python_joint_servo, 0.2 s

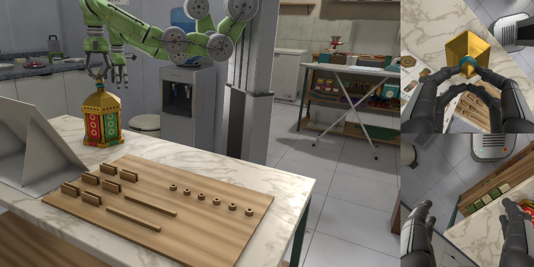R joints 13 -24 80 61 109 160 6, 451 -285 1000, 0 0 -100, 0 100 0, 126, tips 18 -74 147, 18 74 147, -18 74 147, -18 -74 147. L joints -20 25 60 32 107 162 114, 581 18 1092, 0 0 -100, -97 22 0, 24, tips 19 21 146, 18 -19 146, -18 -6 142, -18 6 142. Torso joints 778. Base. Camera 729 1246 1315, -40 -84 -35, -91 42 3
right.servo_j([0.231, -0.420, 1.394, 1.069, 1.909, 2.794, 0.107])
right.gripper.move(0.126)
right.move_thumb(0.018, -0.074, 0.147)
right.move_index(0.018, 0.074, 0.147)
right.move_middle(-0.018, 0.074, 0.147)
right.move_ring(-0.018, -0.074, 0.147)
left.servo_j([-0.345, 0.443, 1.048, 0.563, 1.876, 2.826, 1.997])
left.gripper.move(0.024)
left.move_thumb(0.019, 0.021, 0.146)
left.move_index(0.018, -0.019, 0.146)
left.move_middle(-0.018, -0.006, 0.142)
left.move_ring(-0.018, 0.006, 0.142)
torso.move(0.778)
base.move(0.000, 0.000, 0.000)

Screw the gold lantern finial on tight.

right.servo_j([0.231, -0.417, 1.393, 1.067, 1.909, 2.794, 0.107])
left.servo_j([-0.348, 0.485, 1.051, 0.478, 1.993, 2.697, 1.611])
left.gripper.move(0.009)
left.move_thumb(0.018, 0.013, 0.144)
left.move_index(0.018, -0.008, 0.142)
left.move_middle(-0.018, -0.008, 0.143)
left.move_ring(-0.018, 0.007, 0.142)
